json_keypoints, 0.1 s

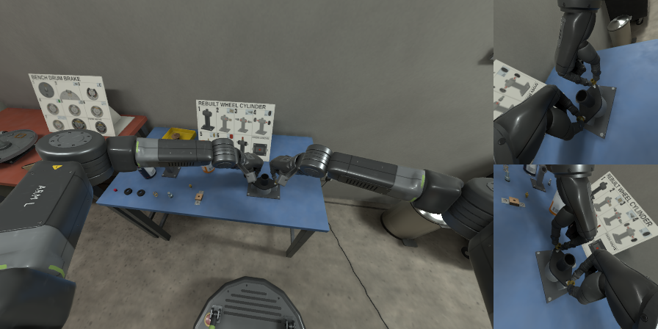R 536 -53 80, 0 0 -100, 74 67 0, 2, tips 15 32 124, 17 53 126, 6 45 63, -10 43 55, -22 42 51. L 537 38 80, 0 0 -100, -73 69 0, 2, tips 15 -32 124, 16 -53 126, 6 -45 63, -10 -42 56, -22 -42 51. Base. Head 7 40. Camera 162 10 611, 63 9 -77, 12 -99 -2
{"right": {"points": [536.6, -52.5, 199.7, 528.2, -60.1, 79.7, 544.4, -45.3, 79.6], "thumb": [15.1, 32.4, 124.3], "index": [17.2, 53.4, 126.1], "middle": [6.4, 45.2, 62.6], "ring": [-10.0, 43.2, 55.5], "little": [-21.9, 42.0, 50.9]}, "left": {"points": [537.9, 38.4, 199.6, 529.5, 45.9, 79.6, 545.4, 30.9, 79.6], "thumb": [15.2, -31.9, 124.1], "index": [16.3, -52.9, 126.0], "middle": [6.3, -44.7, 63.1], "ring": [-9.6, -42.1, 56.0], "little": [-22.1, -41.7, 50.9]}, "base": [0.0, 0.0, 0.000], "head": [0.119, 0.706]}

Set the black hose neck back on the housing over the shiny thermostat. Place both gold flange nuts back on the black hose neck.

{"right": {"points": [537.7, -50.8, 199.7, 530.3, -57.5, 79.7, 545.1, -44.1, 79.7], "thumb": [16.9, 44.7, 121.4], "index": [18.4, 41.7, 121.2], "middle": [6.5, 45.0, 63.0], "ring": [-10.0, 42.7, 55.7], "little": [-21.3, 41.1, 51.4]}, "left": {"points": [539.1, 36.3, 199.8, 531.7, 43.0, 79.8, 546.3, 29.3, 79.8], "thumb": [16.8, -43.7, 120.8], "index": [18.4, -40.2, 121.0], "middle": [6.4, -44.8, 63.0], "ring": [-9.7, -42.2, 55.8], "little": [-21.8, -41.7, 50.8]}, "base": [0.0, 0.1, 0.000], "head": [0.116, 0.707]}
